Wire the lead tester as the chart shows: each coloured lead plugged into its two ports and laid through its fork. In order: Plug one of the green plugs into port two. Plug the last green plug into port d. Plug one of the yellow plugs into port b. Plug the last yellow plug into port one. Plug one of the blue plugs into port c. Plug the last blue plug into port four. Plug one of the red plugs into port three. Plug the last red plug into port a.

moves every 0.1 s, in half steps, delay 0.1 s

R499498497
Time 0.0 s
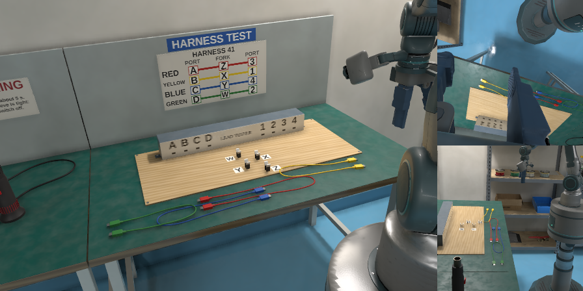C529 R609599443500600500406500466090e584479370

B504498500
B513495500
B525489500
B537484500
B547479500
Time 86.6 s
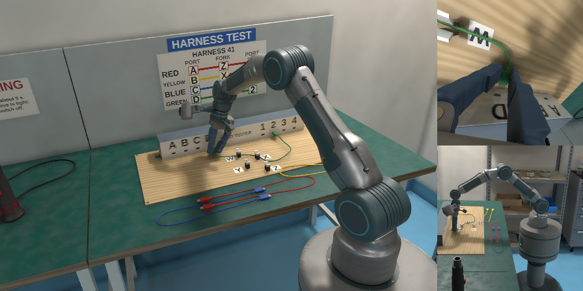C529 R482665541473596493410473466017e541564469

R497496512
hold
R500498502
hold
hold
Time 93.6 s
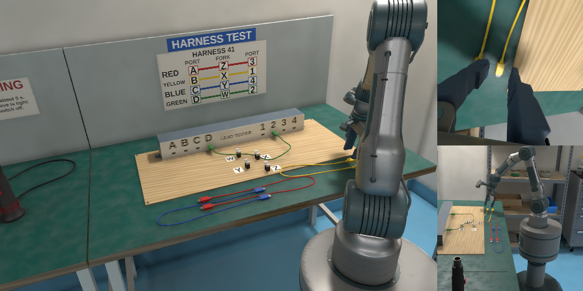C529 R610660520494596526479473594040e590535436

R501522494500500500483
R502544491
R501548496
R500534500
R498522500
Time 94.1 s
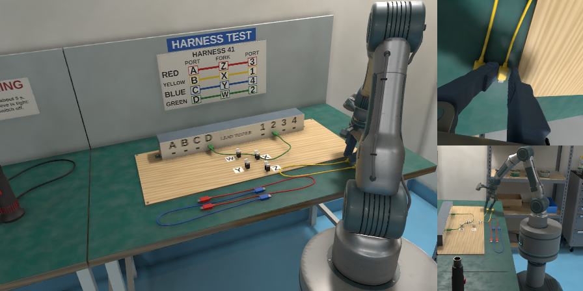C529 R611667520494596526479474594023e592537440

R498514500
R498506500
R498502500502502500490
hold
hold
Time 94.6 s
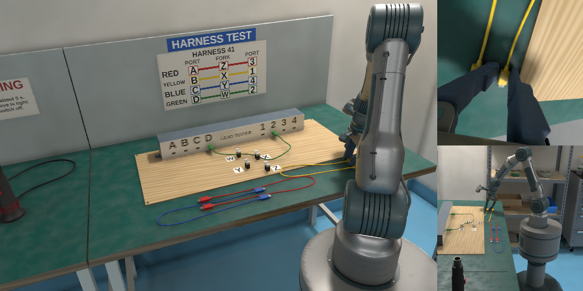C529 R611670520495596526479474594023e593538443

hold
R498498500
R498482500
R498464500500500500496
R499458496
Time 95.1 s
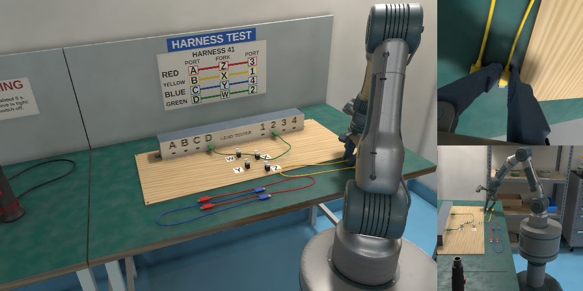C529 R611670521495596526480473594017e593538442

R499466496
R500482498
hold
hold
hold
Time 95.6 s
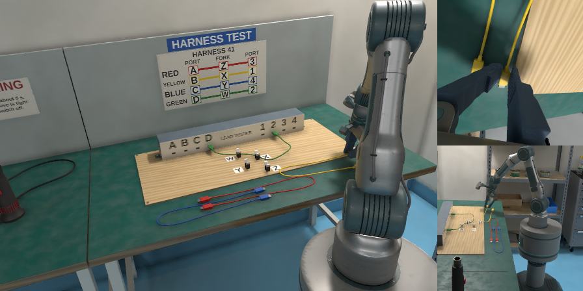C529 R611663521495596526480473594017e591536438

R493492507500476500500
R485488519500452500500
R482486531500430502500
R479486534500418502500
R478484538502412502500
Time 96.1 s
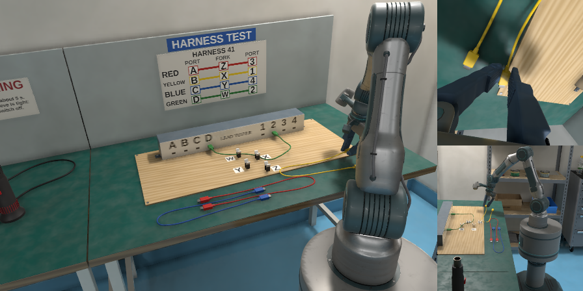C529 R608662524488597523453474584017e592538441

R477484537501412502500
R476484533501412503500
R474486528502412501500
R469488525500412500500
R463490521500412500500
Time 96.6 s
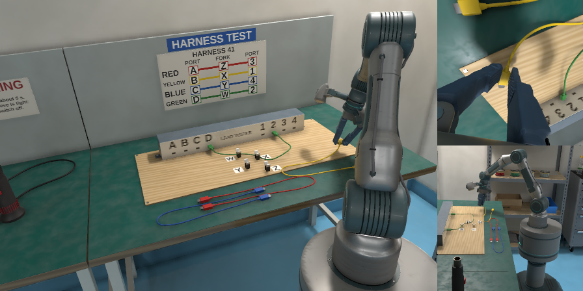C529 R603659534474596507407473525017e595544453

R457492517500412500500
R453494511500412500500
R447496508500412500500
R440498506498412502500
R435498503500412502500
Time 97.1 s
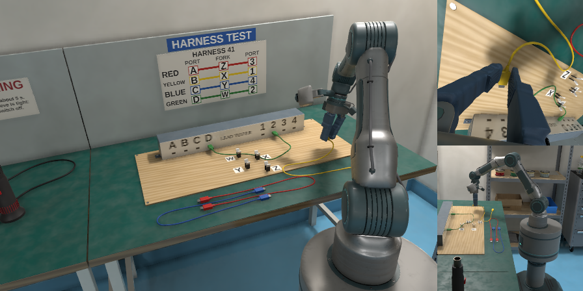C529 R592657539477597487417474451017e590551464

R429500500500412500500
R422500496501412498500
R414500494498414499500
R401500487500418500500
R389502478500424500500
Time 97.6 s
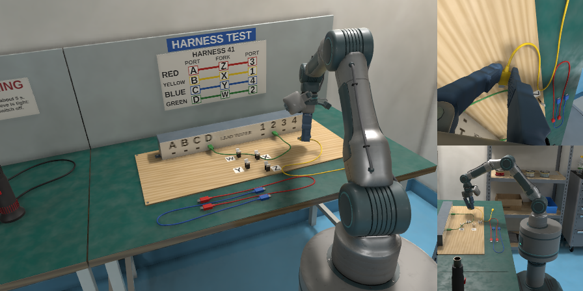C529 R573658539494596474477473406017e577555470

R382500471503438501500
R382500465504454500500
R390500464511472503500
R395502466517484507500
R405502468525492510500
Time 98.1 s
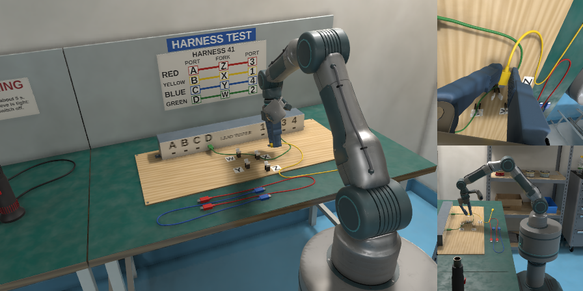C529 R543659533507597478526477406017e561553465

R412502470528498512500
R430500476525502510500
R448500483517502507500
R464502489509500504500
R475502493503500503500
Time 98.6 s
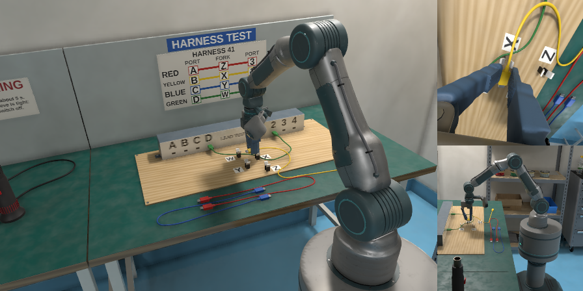C529 R523660526501600499530498405017e555546453

R487500494
hold
hold
hold
hold
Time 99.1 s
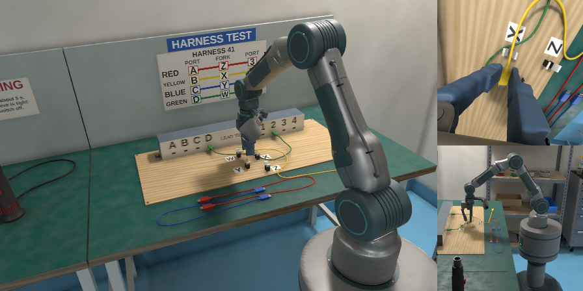C529 R519660525500600500530500405017e554546452

hold
R503498499
hold
R503498499
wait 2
R501514496494500519500
R495530494488498536500
R487530494488500538500
R471518491493500527500
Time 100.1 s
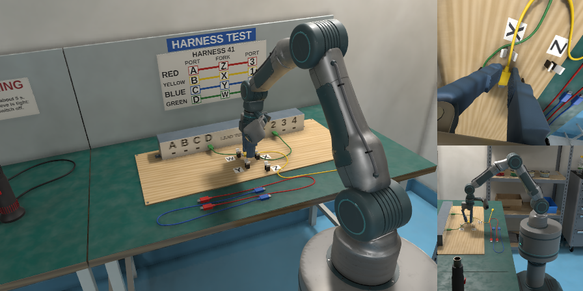C529 R519664525488599496530500405017e556546454

R455508484497500516500
R445502480498502506500
R438498479496510501500
R433494479494522500500
R421492477488546499500
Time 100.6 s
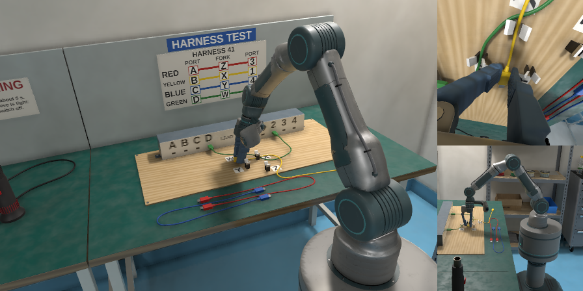C529 R507667522476597492527499404017e554548456

R408490477482566499500
R397490478478578502500
R396490483479582506500
R400488491480584505500
R404488505482584504500
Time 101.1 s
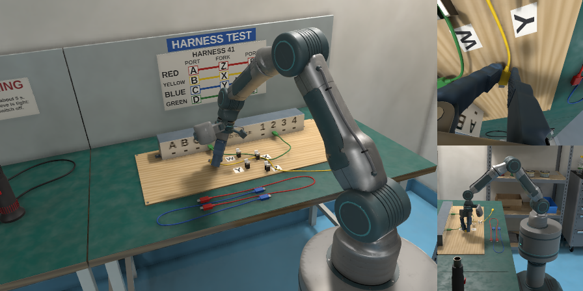C529 R484665517472596492471484406017e544551455

R415488524481584500500
R430488541480580496500
R446490547481570494500
R459494546482554494500
R472498542486536496500
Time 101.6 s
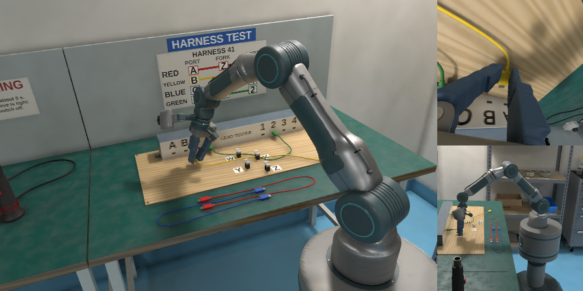C529 R463663524471596496417473452017e534559458

R482504539490522497500
R487506533494510499500
R491506527494502499500
R494502521
R498500516
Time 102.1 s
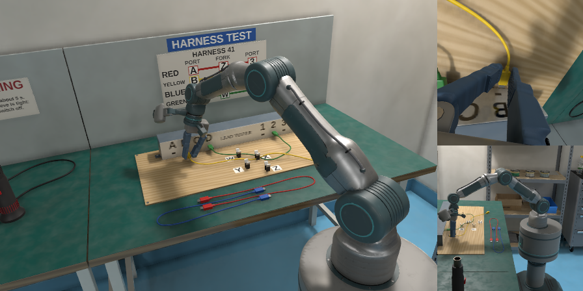C529 R457664534473596492408472471017e529570467

hold
hold
hold
R502496500
hold
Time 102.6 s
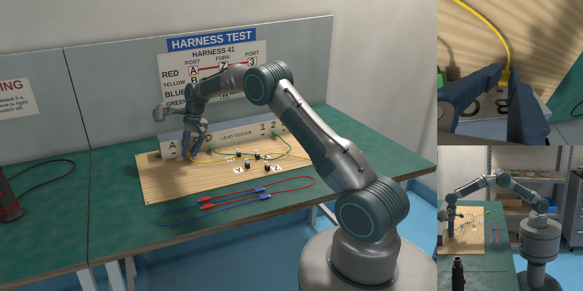C529 R457665536473596491409472471017e528573468

hold
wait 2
R500498502500502500500
R499498508
R497498510
R499496510
